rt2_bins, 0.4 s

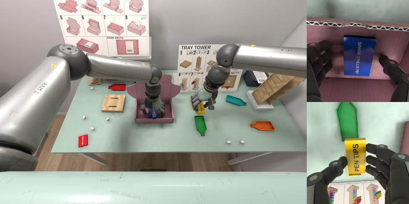R 495 -254 919, 0 0 -100, -1 100 0, 31, tips 0 -27 144, 23 22 146, 0 22 145, -23 20 146. L 507 2 824, -1 0 -100, -1 100 0, 88, tips 0 49 144, 23 -57 146, 0 -57 146, -23 -56 146. Base. Head 0 56. Camera 127 -2 1503, 56 0 -83, 0 -100 0

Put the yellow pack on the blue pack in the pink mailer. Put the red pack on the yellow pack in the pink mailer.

0 132 194 126 128 128 128 222 128 128 128 128 128 128 128 128 128 128 128 128 128 153 190 127 127 100 91 128 129 128 128 132 128 128 134 129 128 133 129 128 128 128 128 128
